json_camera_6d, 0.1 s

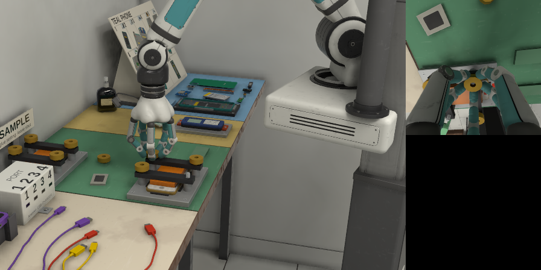R -125 42 1459, -3 93 37, 96 -8 27, 28, tips 0 -23 146, 22 -8 146, 14 17 146, -12 18 146, -22 -6 146. Base. Camera 654, 3 -93 -37
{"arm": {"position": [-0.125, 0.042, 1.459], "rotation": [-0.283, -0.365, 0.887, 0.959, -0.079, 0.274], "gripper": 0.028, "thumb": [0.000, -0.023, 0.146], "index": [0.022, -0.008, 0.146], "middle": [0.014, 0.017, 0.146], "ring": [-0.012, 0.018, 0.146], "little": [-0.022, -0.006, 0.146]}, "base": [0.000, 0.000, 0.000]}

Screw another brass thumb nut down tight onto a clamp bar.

{"arm": {"position": [-0.125, 0.041, 1.458], "rotation": [-0.340, -0.360, 0.869, 0.940, -0.102, 0.325], "gripper": 0.029, "thumb": [0.000, -0.024, 0.146], "index": [0.022, -0.008, 0.146], "middle": [0.014, 0.017, 0.146], "ring": [-0.011, 0.018, 0.145], "little": [-0.023, -0.006, 0.145]}, "base": [0.000, 0.000, 0.000]}
